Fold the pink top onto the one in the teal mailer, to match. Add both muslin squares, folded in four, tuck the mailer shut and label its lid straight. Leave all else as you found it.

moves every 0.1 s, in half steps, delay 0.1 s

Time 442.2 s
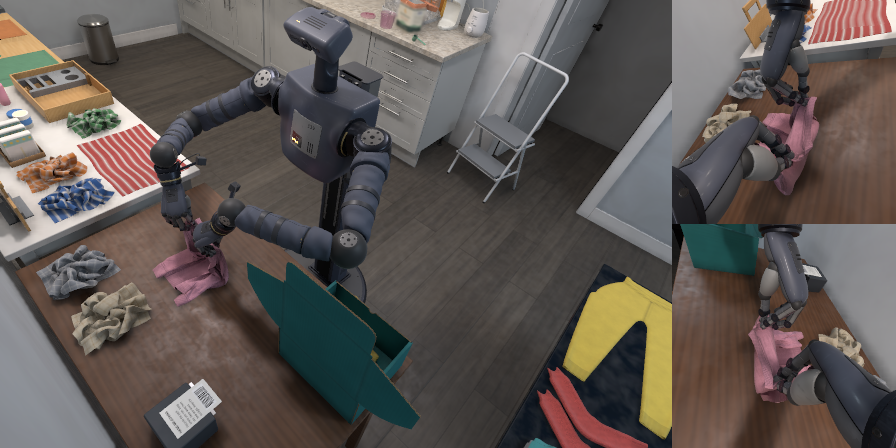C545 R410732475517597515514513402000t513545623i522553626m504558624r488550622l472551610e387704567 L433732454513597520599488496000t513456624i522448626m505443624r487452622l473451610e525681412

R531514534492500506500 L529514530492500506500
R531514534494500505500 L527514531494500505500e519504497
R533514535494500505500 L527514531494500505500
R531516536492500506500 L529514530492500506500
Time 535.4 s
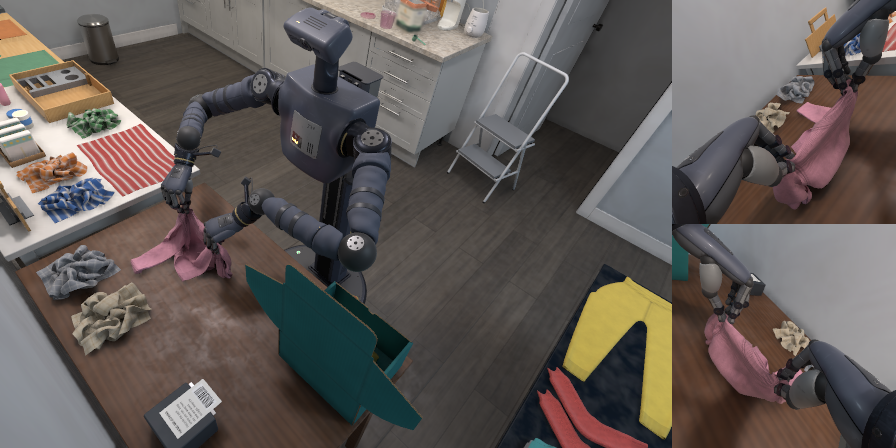C545 R403731485508597479473482405000t515539624i522551626m508552627r487547621l472549609e392704596 L433733455479598507592517536000t515464625i522450626m503452626r487453621l472451609e530684412

R531538536496496502500 L529536530497504504500
R531538536496496502500 L529536530496504502500
R531538536496496502500 L531536531496504502500
R531538536497496504500 L530534532497502504500
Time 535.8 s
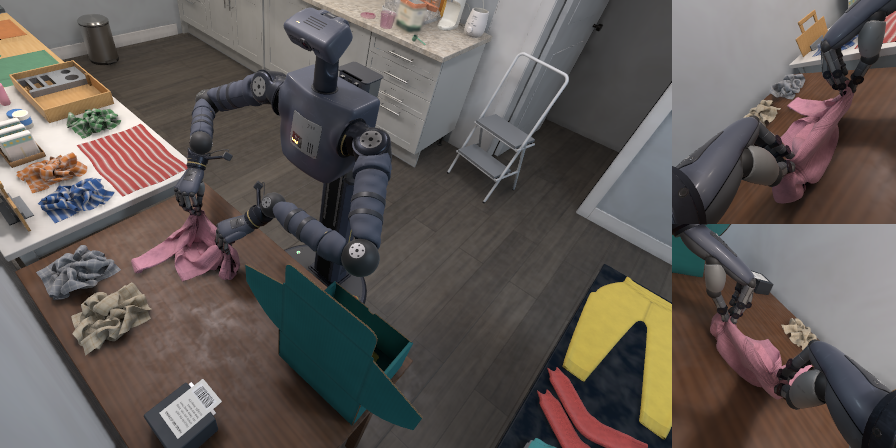C545 R409739492507597476475479405000t515539624i522551626m508552627r487547621l472549609e396703606 L439741461477597505592520533000t515464625i522450626m503452626r487453621l472451609e534691414

R531538536497496504500 L529534530497502504500e512526510
R531538536 L530536532496504502500
R531538536498496501500 L530536532496504502500
R531536534496496502500 L529534530496504502500
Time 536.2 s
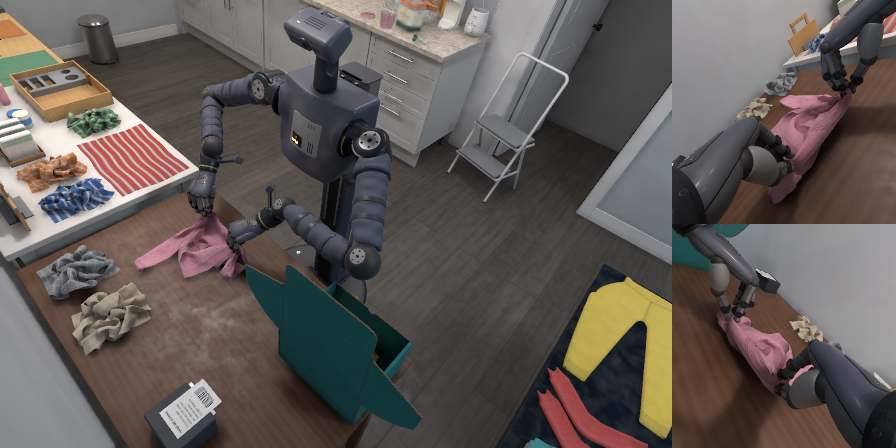C545 R416747499506597475478476405000t515539624i522551626m508552627r487547621l472549609e401702613 L445748468475597503592523531000t515464625i522450626m503452626r487453621l472451609e536698416

R528532533 L528530529
R527526531501498502500 L525524528
R526524529501500502500 L524520526
R525522528501500502500 L523520524497500499500e503518510
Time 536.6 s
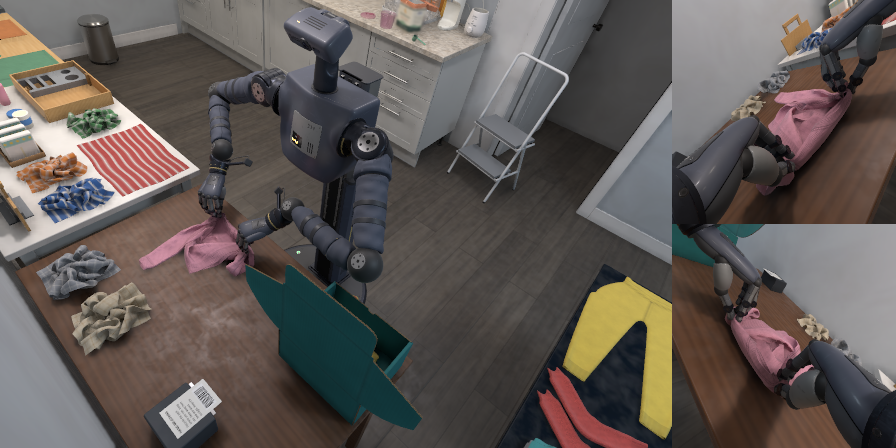C545 R422753506504596474479475405000t515539624i522551626m508552627r487547621l472549609e405701619 L450754474474597503592524530000t515464625i522450626m503452626r487453621l472451609e539703419

R525522528501500502500 L524522526e501520511
R522520527 L523520524e502520513
R516514519 L514512515
hold
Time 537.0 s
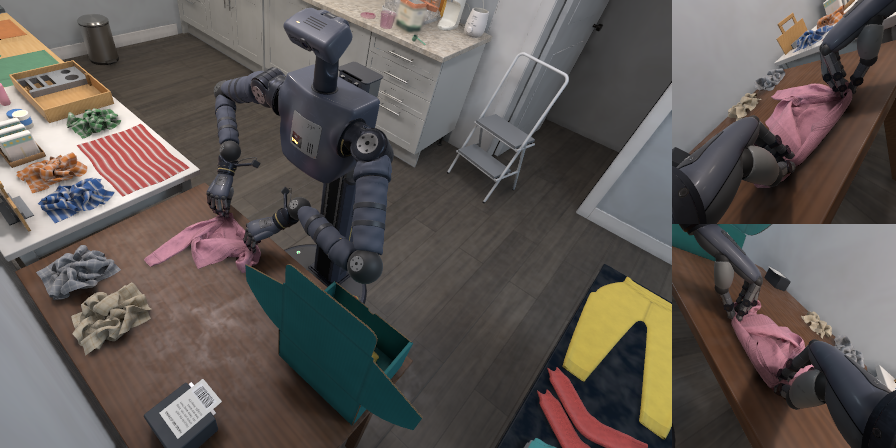C545 R426757511503597474479475405000t515539624i522551626m508552627r487547621l472549609e409701623 L454757479474597501592524530000t515464625i522450626m503452626r487453621l472451609e539707421

L503502501
L502502499
hold
Rt506539478i496475487m497487492r500501500 Lt505459477i496524487m502511493r500499500l500499500
Rt503524488i497487494m496494495r500506501l500506500 Lt503473488i498510495m501502497r500493501l498494501
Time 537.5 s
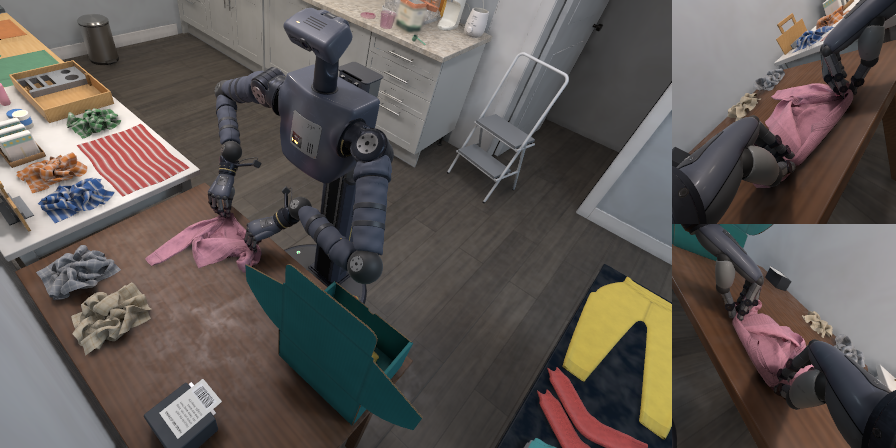C545 R426757511503597474479475405000t515539624i522551626m509552627r487547621l472549609e409702623 L454757479474597501592524530000t515464625i522450626m503452626r487453621l472451609e539707421

Rt501502498i499505499m496506498r500510500l499512500 Lt501495497i499495499m501489499r500489501l499486501
Rt500490501i499513500m496512500r500513500l500514500 Lt500507500i499487500m500485500r500487500l500487500
Rt501487501i501515500m498512500 Lt499511501i499487499m501485500l501488500
Rt500487501i500511499r500509500l500507500 Lt499512501i499489499r500492500l501493499
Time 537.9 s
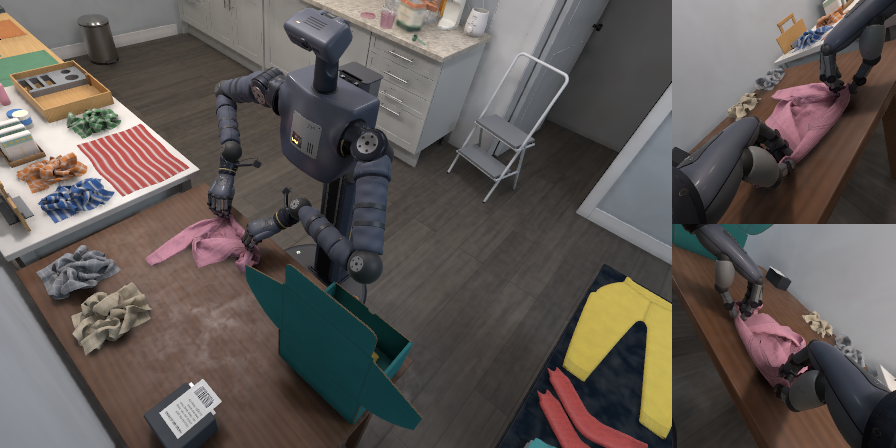C545 R426757511503597474479475405015t515533624i521563626m504563626r487560622l472563609e409701623 L454757479475597501592524530014t515467624i521438625m504438625r487440621l472437610e539707421

Rt500495500i500503499m500502499l501504500 Lt500505500i500496499m500497500
Rt500499500i500498500 Lt500501500i500501500
Rt500502500m500499500 Lt500498500i500498501m500499500
Rt500505499i500501500r500496500l500497500 Lt501491499i500501500m500501500r500502500l500503500
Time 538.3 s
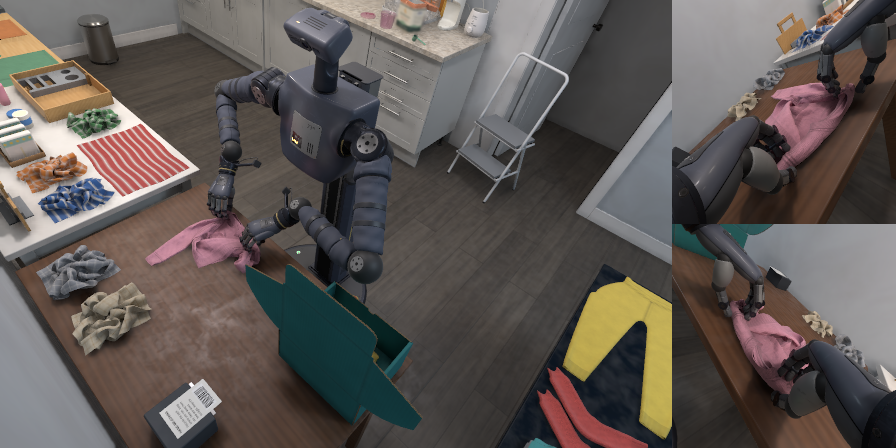C545 R426757511503597474479475405023t515528624i521566625m504565625r487565621l473567609e409701623 L454757479475597501592524530023t515472624i521434625m504435625r487435622l472433609e539707421

Rt501510498i500498499m500498500 Lt501485496i500504499m500503499
Rt501511497i500497498l500497500 Lt501484495i500507498m500504499
Rt500508498i500497499 Lt501491497i500504499r500502500l500502500
Rt500502500i500499500r500499500l500499500 Lt500500501i500501500m500501500
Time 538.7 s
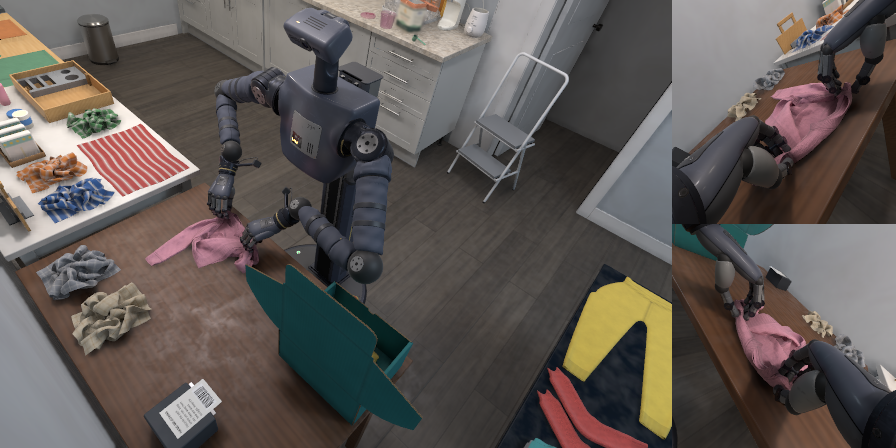C545 R426757511504597474479475405009t516539622i521563624m504563625r487561621l473563609e409701623 L454757479475597501592524530005t516457621i521438624m504437624r487438622l472436609e539707421

Rt500497501i500501501 Lt500504502i500499500
Rt500496502r500499500l500499500 Lt500505502i500499501m500500501r500501500l500501500
Rr500499500l500499500 Lr500502500l500502500
R501494502t500497501i500501500 L503494501499500498500t500503501i500499500m500499500r500501500l500501500
R502478504504500500500t500493501i500505501m500505501r500506501l500505500 L506478504500500496500t499508501i500495500m500495500r500495500l500495501
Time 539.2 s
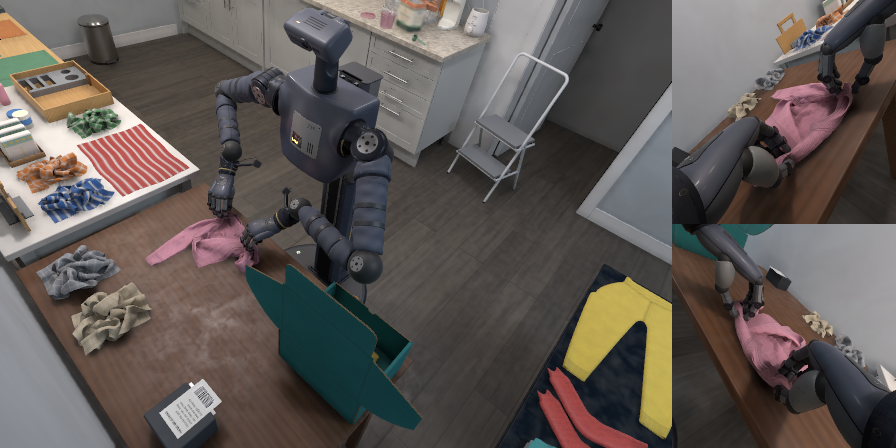C545 R426757511504597474479475405013t516535624i521564625m504563625r487560621l472562609e409701623 L454757479475597501593524530011t516462623i521436625m504437625r487440622l472438609e539707421

R504464507509500500500t499486501i500510501m500511501r500511500l499513500 L507464505501500493500t499516501i500490500m500489500r500487500l499488501
R502466508509500500500t499484500i500511500m500512500r500515500l500514500 L509458504503500492500t499518501i500489501m500488501l500487500
R500480504505500497500l500511500 L508464503503500492500r500489500l501489499
Rt500494500m500504500r500506500 L505480502m500496500
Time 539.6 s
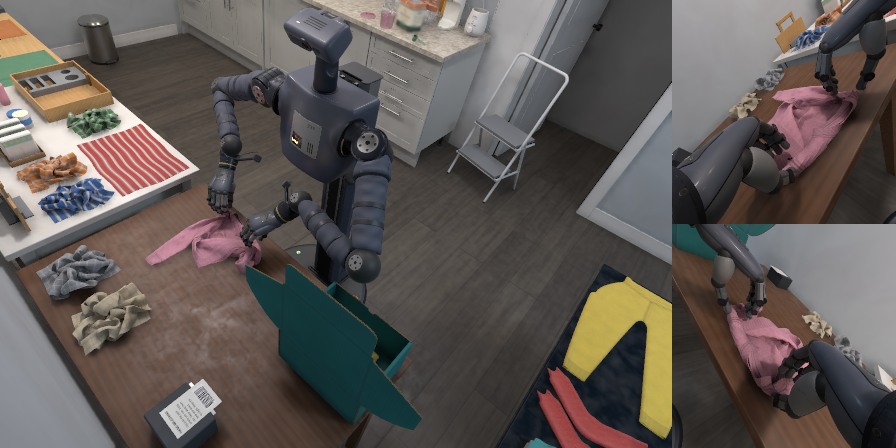C545 R427751512504598479479480404034t515523624i521573626m504572626r487570622l472573610e406698622 L456751480479598502593519530033t515476624i521427625m504428625r487429622l472428610e537705420

Ll500497500
Rr500501500
hold
hold
R473482482504500500500 L488484472500498496500e498470483
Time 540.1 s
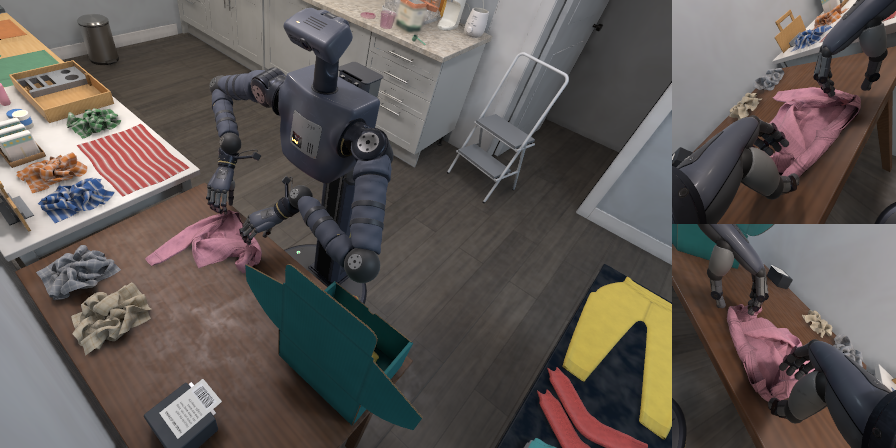C545 R427751512505598480479481404044t515517624i521576625m504576626r487576622l472578610e405697622 L457748480481598503594517530043t514483624i521424626m504424625r487424622l472422609e536704419

R444462465509500500500 L476466443501498493500e502442472
R433454456512502501500 L469458430502498490500e505434470
R433454456511502499500 L471458429502498490500e509438473
R436452458509502500500 L475456432502498490500e507442479
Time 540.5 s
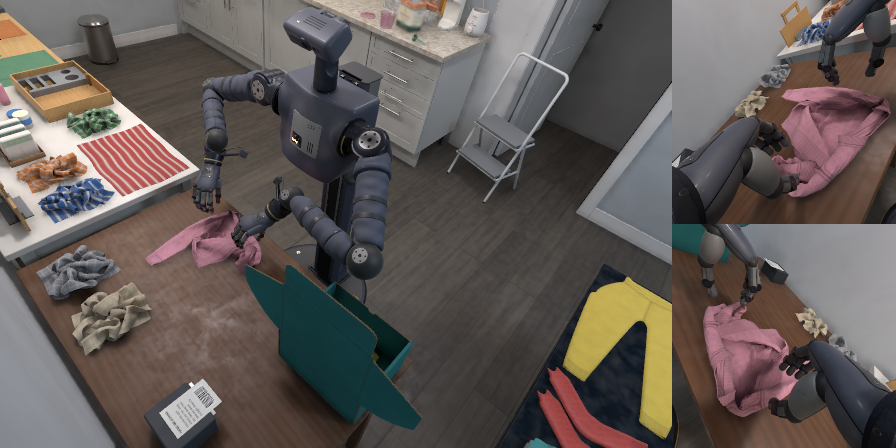C545 R415743505505599486478487403044t515517624i521576625m504576626r487577622l472578610e399696616 L452742468487599503594511531043t514483624i521424626m504424625r487424622l472422609e536694415

R435452461509502500500 L476456434501498493500e509444482
R435454459511502499500 L473458433501498493500
R434456457511502499500 L472458431502498490500
R435456456510502502500 L473458433502498490500
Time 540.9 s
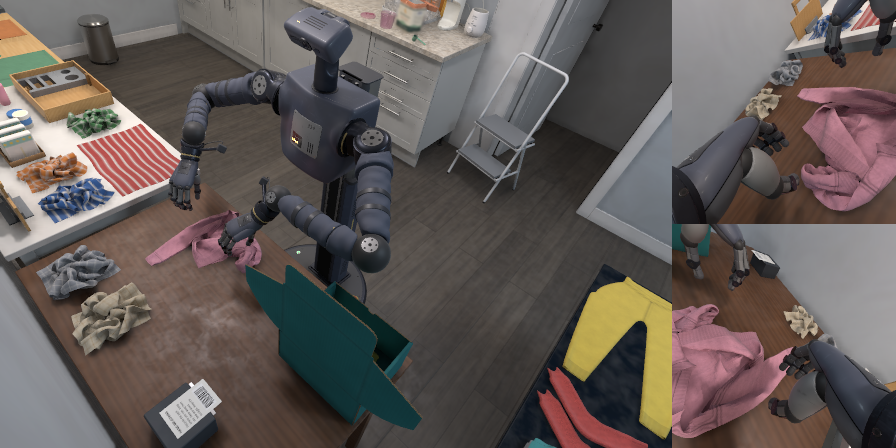C545 R399732496505600495477496403044t515517624i521576625m504576626r487577622l472578610e391698601 L446731452494600504594504533043t514483624i521424626m504424625r487424622l472422609e538680410

R440458461510502502500 L476460438501498493500
R463472476 L486476462500498496500
L496492488
L500498500
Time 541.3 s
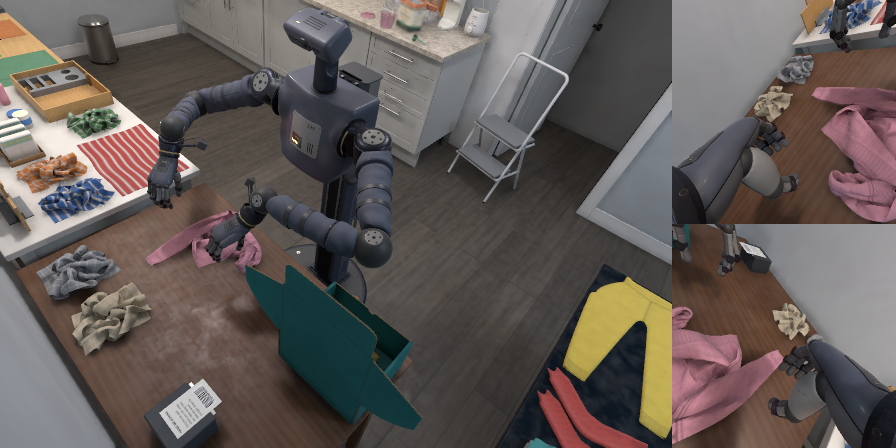C545 R391726490505600499476500403044t515517624i521576625m504576626r487577622l472578610e388699592 L443726443498600505594500534043t514483624i521424626m504424625r487423622l472422609e538675410

R501500502
R498502496500498500500t500496500i500504500m500504500r500504500l500504500 L501502502500502500500
R493514481499486498500t500493500i500507500m500507500r500507500l500508500 L505512511502508499500
R490526467499474498500r500507500l501506500 L510522520502516499500
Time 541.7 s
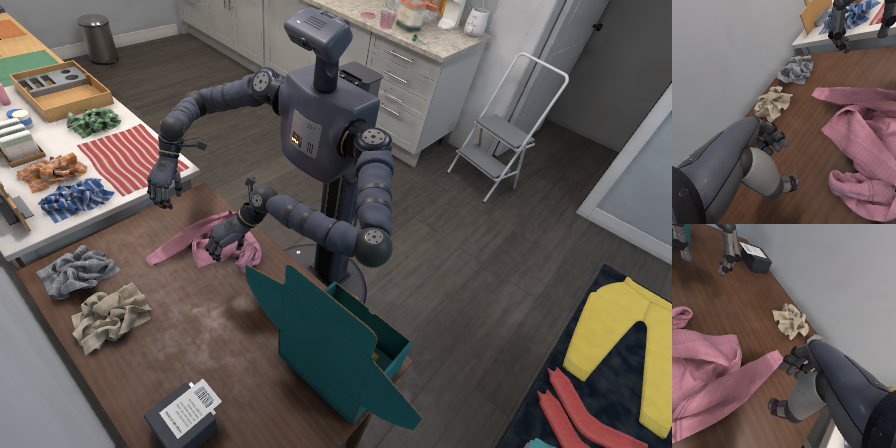C545 R390727489505600499480500402051t515514624i521580625m504580626r487580622l472583610e388699591 L443727444498600505595500532043t514483624i521424626m504424625r487423622l472422609e538675410

R488530459501466497500l501503499 L513526525503520501500
R486530458501466497500 L511526526503522501500
R486530458499466498500 L513526525503522501500
R486530458499466498500 L513526525503520501500
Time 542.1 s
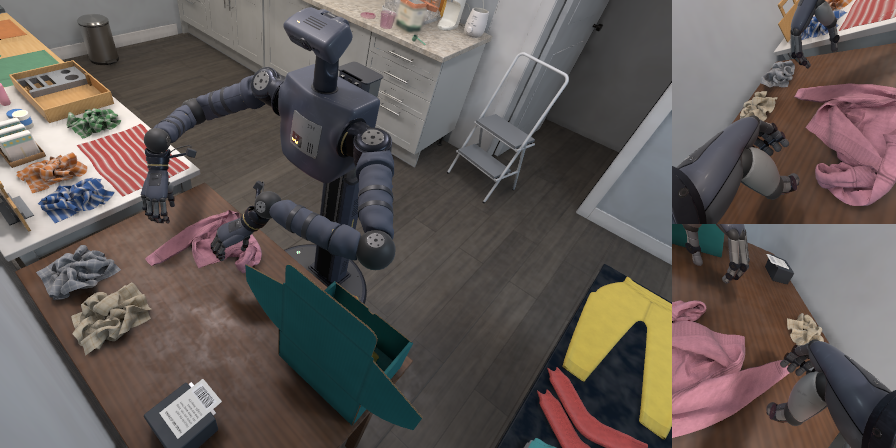C545 R387734480507600501506501400058t515510624i521583625m504583626r487584622l473585609e387703581 L446732450499600507599500516043t514483624i521424626m504424625r487423622l472422609e540678410

R486530460500466500500 L514526527502520499500
R486530460500466500500 L511524526502522499500e504504500
R486530460501466497500 L511524526503522501500e504502500
R487530457501466497500 L513524525503520501500e503502501
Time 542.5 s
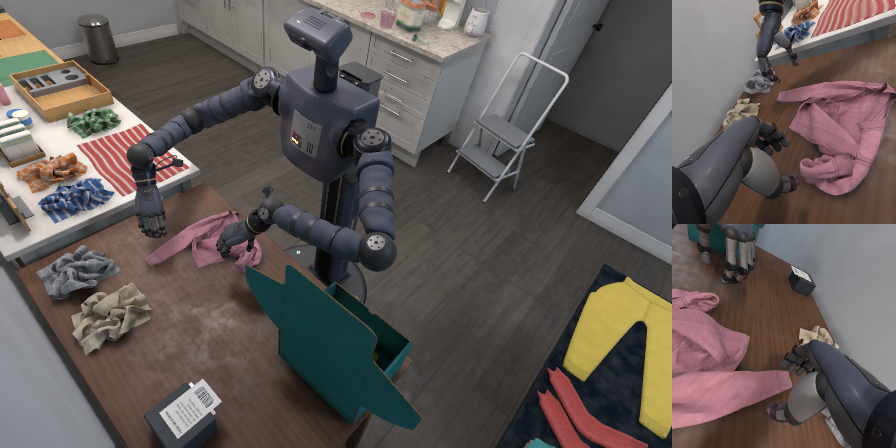C545 R384740471508600504531501405058t515510624i521583625m504583626r487584622l473586609e388705567 L448738455500600508600500500043t514483624i521424626m504424625r487423622l472422609e541679410

R487530457499466498500 L513526525502520499500
R488530459499466498500 L513526525502522499500
R486530460500468500500 L511526526503522501500
R487528462500470500500 L510524524503518501500
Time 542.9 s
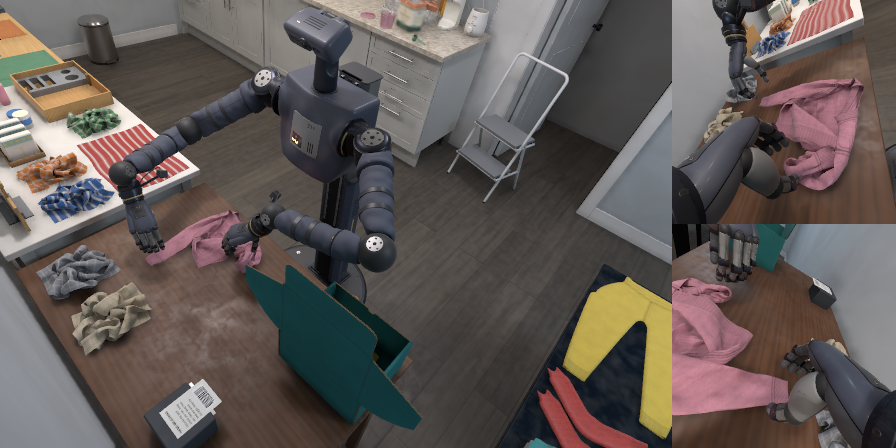C545 R382747462509599506554500416058t515510624i521583625m504583626r487584622l473586609e389704551 L451743461502600510599500484043t514483624i521424626m504424625r487423622l472422609e541681411

R493518477500480500500 L507514514502512499500
hold
hold
hold
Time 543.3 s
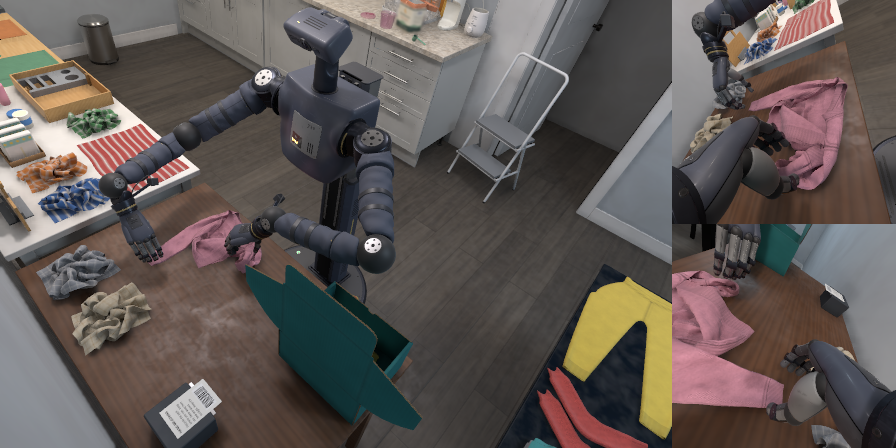C545 R381749459508599507561500421058t515510624i521583625m504583626r487584622l473586609e391703544 L452745463503599510598500479043t514483624i521424626m504424625r487423622l472422609e541681411

hold
hold
R499512498500498500500 L499516498t501496500i500502500m500501500r500502500l500502500
R499524498498498501500 L498530496498500501500t501491499i500505499m500502500
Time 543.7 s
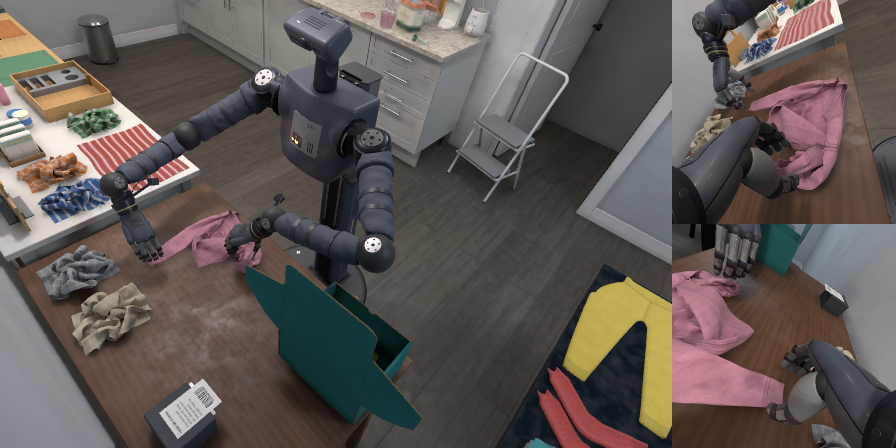C545 R381750459508599507561500421058t515510624i521583625m504583626r487584622l473586609e391703545 L452745463502599510598500479043t514482624i521424626m504424625r487424622l472422609e541681411

R501530497498498501500 L498538496t501496500i500503500m500501500
R501530497498496501500 L498538496498500501500t500502500i500499500m500501500
R501530497499496503500 L498536496i500498500
R499528498499496503500 L498532496t500503500
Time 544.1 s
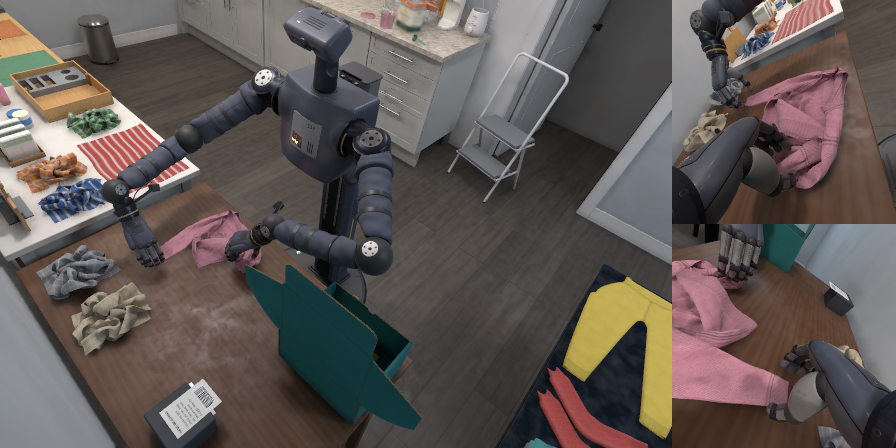C545 R381757458507600506563500423058t515510624i521583625m504583626r487584622l473586609e393705543 L451755462502600509598500479039t515480624i521426625m504425625r487425622l472423609e540686412

R500516500 L499520498t500501500
R500506500
hold
hold
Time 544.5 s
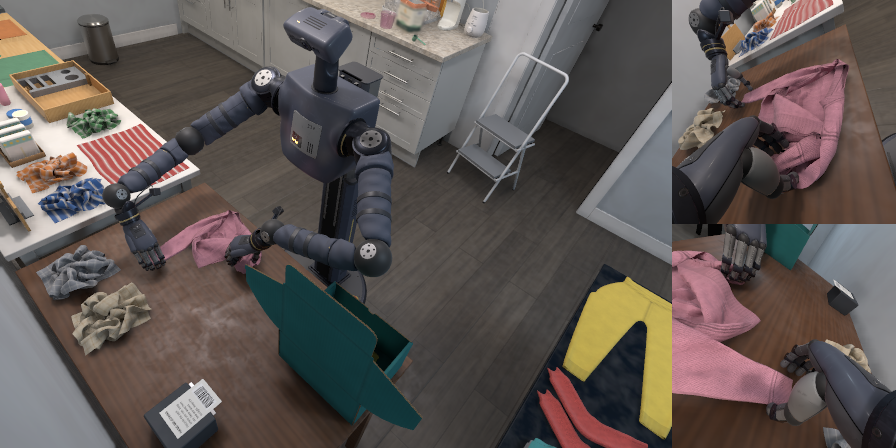C545 R380759458507600505564500423058t515510624i521583625m504583626r487584622l473586609e393706542 L451757462502600509598500479040t515481624i521426625m504426625r487425622l472423609e540687412

hold
R502502499
hold
R501504502
hold
